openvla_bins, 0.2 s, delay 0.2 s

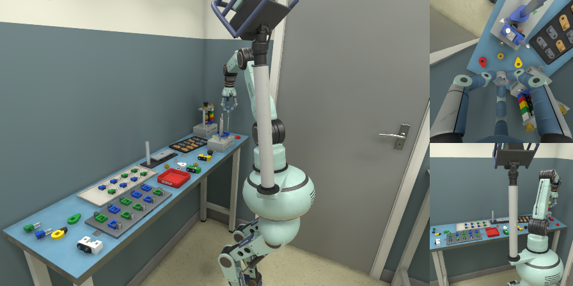R 88 -218 1625, -2 93 37, -91 -17 38, 20, tips 0 -18 146, 16 9 146, -16 9 146. Base. Camera 597, 3 -93 -36

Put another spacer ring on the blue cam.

117 123 91 129 113 122 10 128 128 128 128 128 128 128 128 128 128 128 128
